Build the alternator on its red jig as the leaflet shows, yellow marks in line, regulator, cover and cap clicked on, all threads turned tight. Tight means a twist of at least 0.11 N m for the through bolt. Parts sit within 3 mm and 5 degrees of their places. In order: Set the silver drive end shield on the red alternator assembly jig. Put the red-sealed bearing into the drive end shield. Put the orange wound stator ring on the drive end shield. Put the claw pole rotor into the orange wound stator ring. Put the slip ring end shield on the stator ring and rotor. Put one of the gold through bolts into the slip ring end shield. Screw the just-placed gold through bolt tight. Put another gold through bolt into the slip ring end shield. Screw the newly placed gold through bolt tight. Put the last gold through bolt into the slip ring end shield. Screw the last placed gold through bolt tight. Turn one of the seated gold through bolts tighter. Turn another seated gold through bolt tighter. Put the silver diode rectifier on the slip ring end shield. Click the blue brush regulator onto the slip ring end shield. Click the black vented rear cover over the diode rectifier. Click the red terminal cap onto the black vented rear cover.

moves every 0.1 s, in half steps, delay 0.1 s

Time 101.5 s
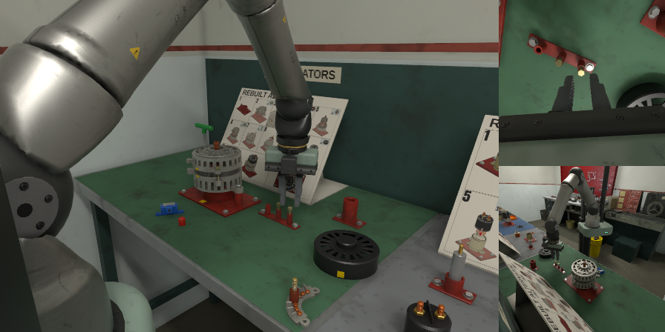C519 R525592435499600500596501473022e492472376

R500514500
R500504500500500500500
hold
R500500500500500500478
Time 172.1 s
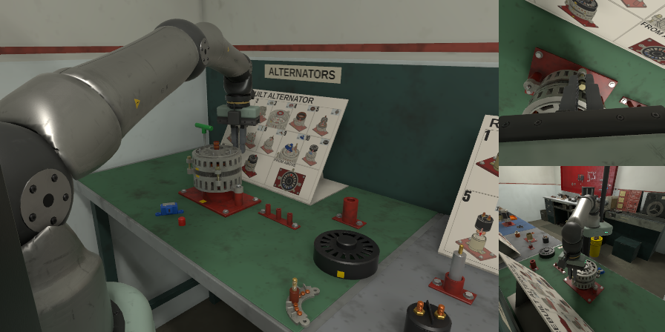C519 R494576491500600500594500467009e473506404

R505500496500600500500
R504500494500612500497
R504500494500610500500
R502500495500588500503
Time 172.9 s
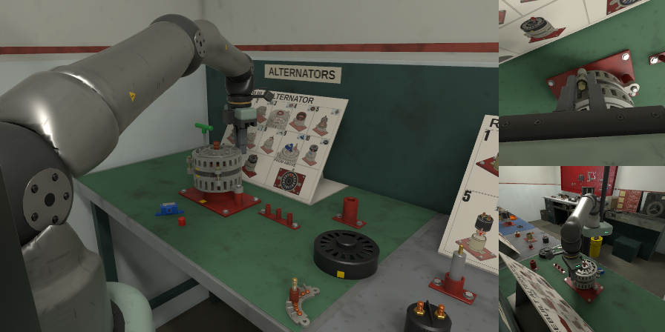C519 R495576490500600500556500417015e472504403

R493500505500390500500
R494500502500410500493
R500500500500486500500
R504500499500564500500
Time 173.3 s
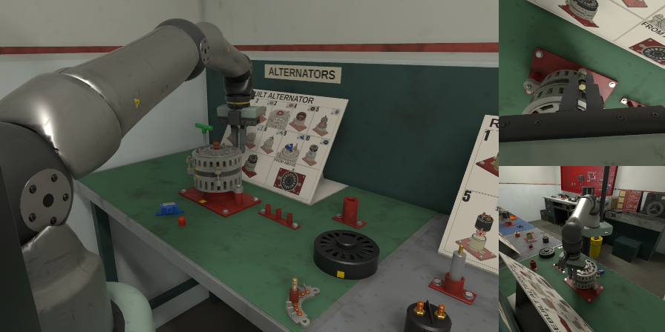C519 R494576491499600500596501472009e473506403

R505500496499602498500
R507500495499610498497
R504500494500608500500
R504498494500590500503
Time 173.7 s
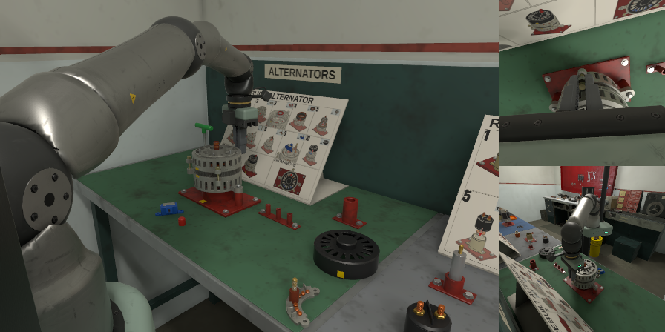C519 R495576490500600500551500414009e472505404

R501498497500514500500
R499500503500436500503
R498502505500400500500
R496500506500388500500
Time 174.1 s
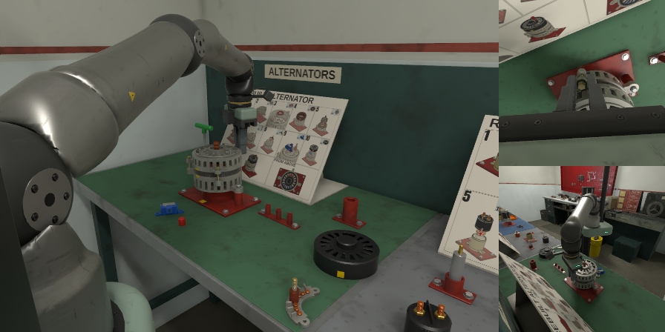C519 R495576490500600500557500418015e472504403

R493500505500390500500
R494500502500412500493
R500500500500486500500
R504498499500562500500
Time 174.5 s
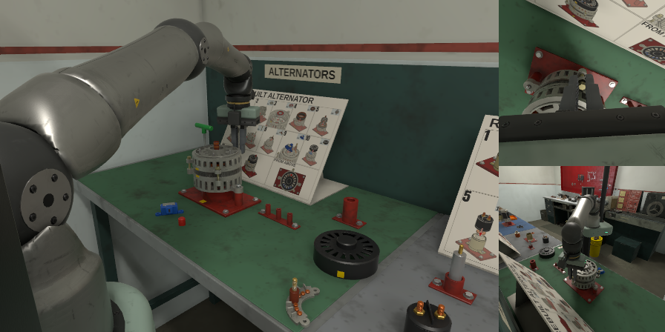C519 R494577491499600500595501467009e473506403

R505498496500602500500
R507498495499612498497
R504498494497608499500
R504498494500590500503
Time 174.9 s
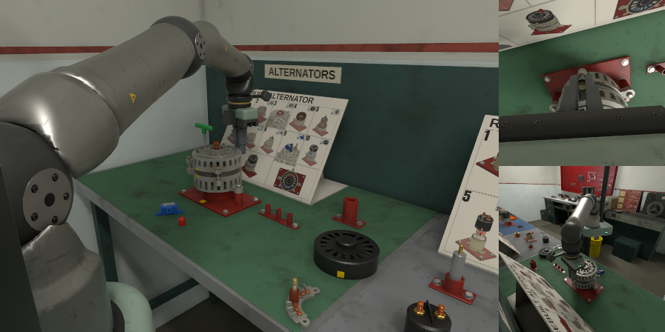C519 R495577490500600500542500409009e471505404

R501498497500516500500
R499498503500436500503
R496502506500398500500
R495500504500388500500
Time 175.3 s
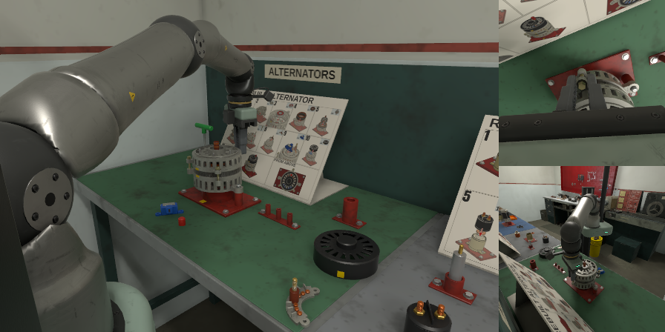C519 R495576490500600500557500418015e472505403

R495502504500392500500
R495500504500412500493
R498500501500486500500
R504500499500562500500
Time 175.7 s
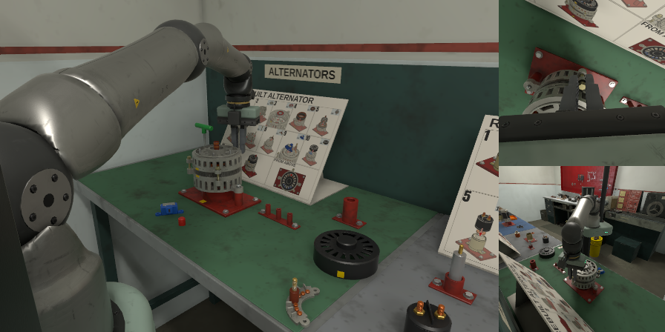C519 R494576491500600500596500472009e473506404

R505500496500600500500
R504500494500610500497
R504500494500600500500
R502498495500580500500
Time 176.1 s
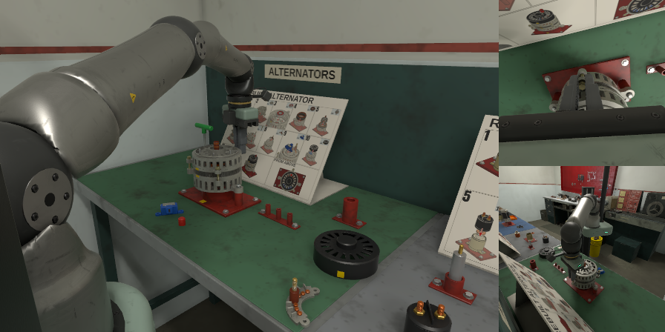C519 R495576490500600500552501415009e472505404

R502498495498546501500
R501498497
hold
hold
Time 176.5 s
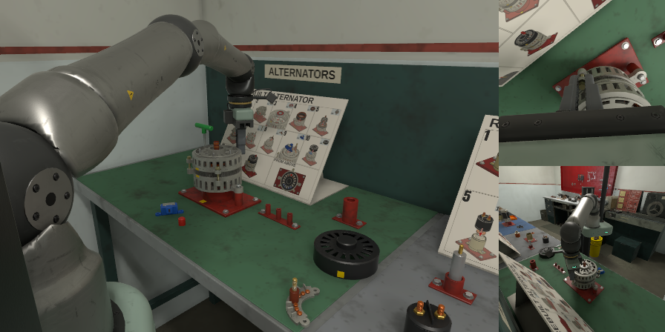C519 R495577490499600500525500403009e471504403

R500498500499466498503
R499498503499430498506
R497500503500404500500
R496502506500392500500
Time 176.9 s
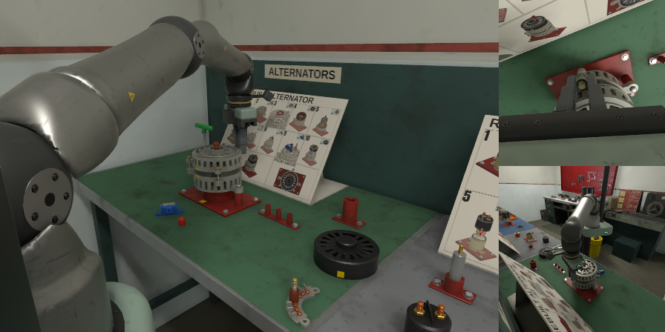C519 R495576490500600500557500418015e471505404

R493500505500392500500
R494500502500410500493
R500500500500486500500
R504500499500564500500
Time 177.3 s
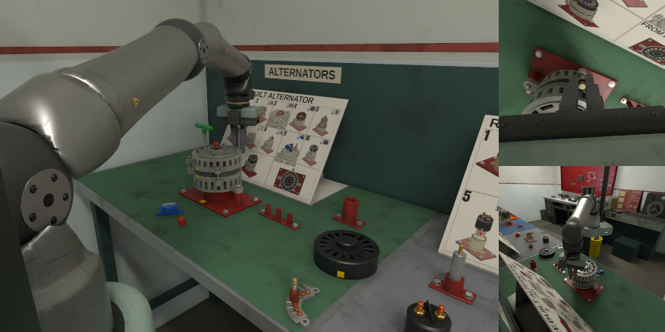C519 R494576491500600500595500467009e473506404

R506500498500602500500
R507500495500612500497
R504498494500608500500
R504498494500588500503
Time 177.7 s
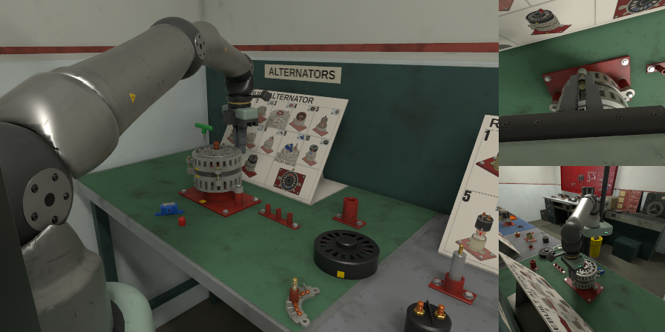C519 R495576490500600500551500414009e472505404

R501498497500514500500
R499500503500438500503
R496502506500400500500
R496500506500388500500
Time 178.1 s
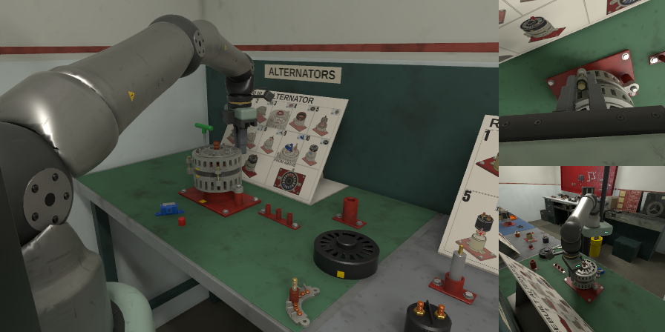C519 R495576490499600500556500417015e471504403

R495500504500390500500
R494500502500410500493
R498500501500486500500
R504500499500564500500
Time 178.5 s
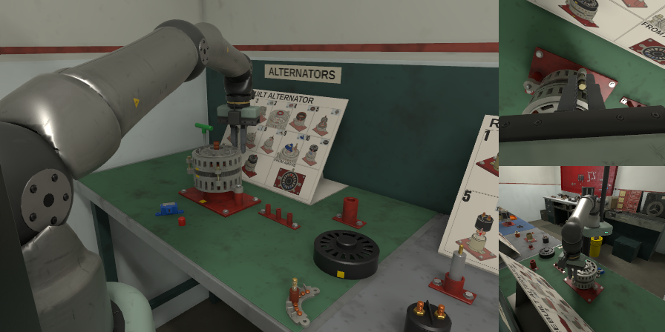C519 R494576491499600500596501473010e473506404

R505500496500602500500
R506500493499612498500
R504500494499608498497
R504500494500590500500
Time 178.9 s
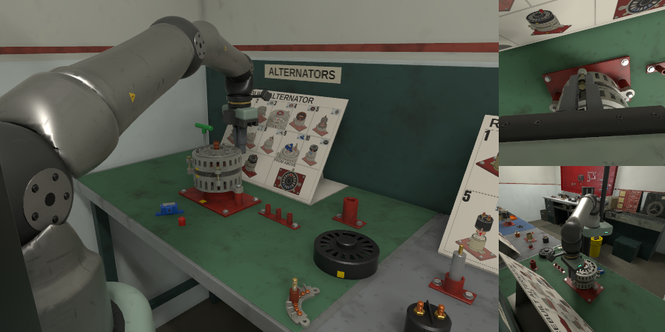C519 R495576490500600500551500414009e471505404

R501500497500516500503
R499500503500436500506
R498500505500398500500
R496500506500388500500
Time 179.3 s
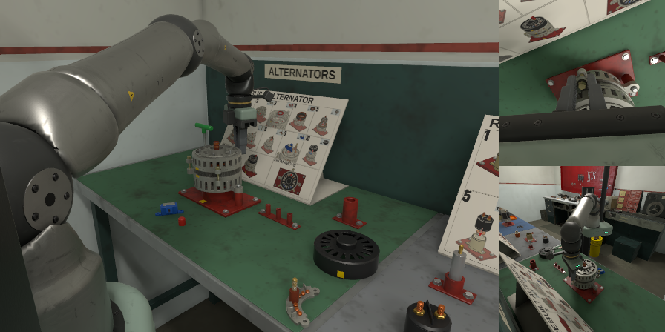C519 R495576490500600500557500418015e471504403

R493500505500390500500
R494500502500412500493
R500500500500486500500
R504500499500562500500
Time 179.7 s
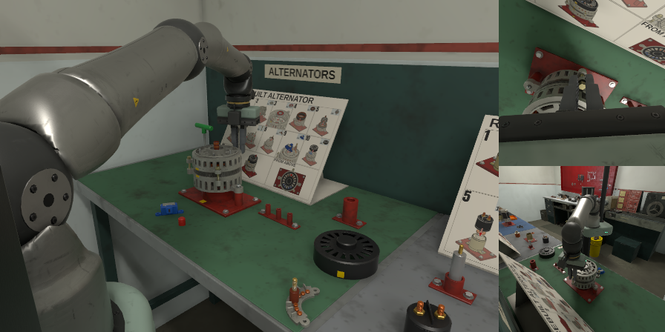C519 R494576491499600500596501472009e473506404

R505500496499600498500
R506500493500612500497
R504500494500610500500e499490498
R504498494498590501503
